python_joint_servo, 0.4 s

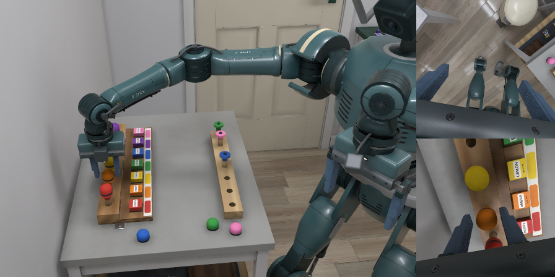R joints 88 46 -96 49 -91 87 -53, 563 -464 92, -7 -10 -99, -83 55 0, 43. L joints 119 41 -93 109 -64 98 -111, 389 150 308, 0 0 -100, 0 -100 0, 110. Torso joints 369. Base. Camera 953 425 819, -53 -64 -55, -77 64 0
right.servo_j([1.533, 0.804, -1.678, 0.854, -1.595, 1.527, -0.933])
right.gripper.move(0.043)
left.servo_j([2.085, 0.724, -1.625, 1.899, -1.112, 1.715, -1.942])
left.gripper.move(0.110)
torso.move(0.369)
base.move(0.000, 0.000, 0.000)

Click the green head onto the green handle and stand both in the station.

right.servo_j([1.610, 0.867, -1.687, 1.048, -1.588, 1.594, -0.809])
right.gripper.move(0.053)
left.servo_j([2.084, 0.725, -1.625, 1.901, -1.113, 1.714, -1.941])
